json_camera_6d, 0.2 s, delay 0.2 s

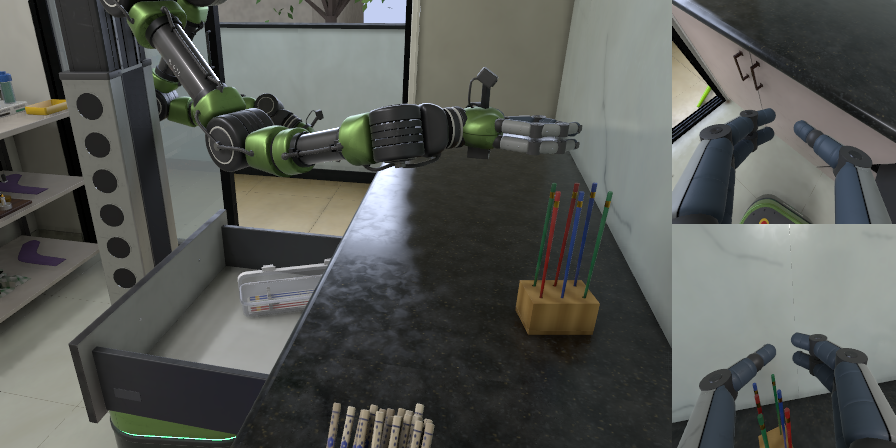R 319 -126 732, 93 13 -35, -37 39 -84, 17, tips 0 -17 146, 12 16 146, -12 16 146. L -7 -204 1593, 72 47 51, 35 39 -85, 20, tips 0 20 145, 12 -18 147, -12 -18 147. Base. Camera 727, -1 -91 -42
{"right": {"position": [0.319, -0.126, 0.732], "rotation": [-0.026, -0.912, -0.410, -0.372, 0.390, -0.843], "gripper": 0.017, "thumb": [0.000, -0.017, 0.146], "index": [0.012, 0.016, 0.146], "middle": [-0.012, 0.016, 0.146]}, "left": {"position": [-0.007, -0.204, 1.593], "rotation": [0.597, -0.793, -0.121, 0.347, 0.391, -0.853], "gripper": 0.020, "thumb": [0.000, 0.020, 0.145], "index": [0.012, -0.018, 0.147], "middle": [-0.012, -0.018, 0.147]}, "base": [0.000, 0.000, 0.000]}

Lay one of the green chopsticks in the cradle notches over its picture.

{"right": {"position": [0.344, -0.133, 0.745], "rotation": [-0.026, -0.912, -0.410, -0.372, 0.389, -0.843], "gripper": 0.017, "thumb": [0.000, -0.018, 0.145], "index": [0.012, 0.016, 0.146], "middle": [-0.012, 0.017, 0.147]}, "left": {"position": [-0.007, -0.204, 1.593], "rotation": [0.597, -0.793, -0.121, 0.347, 0.391, -0.852], "gripper": 0.020, "thumb": [0.000, 0.020, 0.145], "index": [0.012, -0.018, 0.147], "middle": [-0.012, -0.018, 0.147]}, "base": [0.000, 0.000, 0.000]}
